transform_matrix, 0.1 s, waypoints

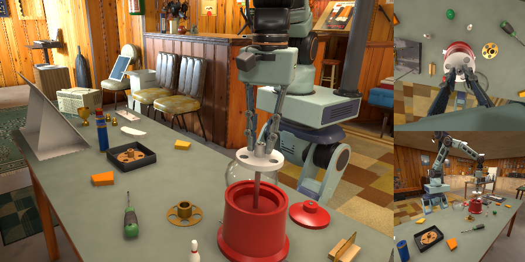R 458 278 255, 0 0 -100, 54 -84 0, 23. Base. Camera 864 665 486, -51 -78 -36, -84 55 0
matrix: 0.843 0.539 0.003 0.458 0.539 -0.842 -0.004 0.278 0.000 0.005 -1.000 0.255; gripper: 0.023
base: 0.000 0.000 0.000

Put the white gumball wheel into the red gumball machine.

matrix: 0.838 0.546 -0.002 0.458 0.546 -0.838 -0.003 0.278 -0.004 0.002 -1.000 0.191; gripper: 0.000
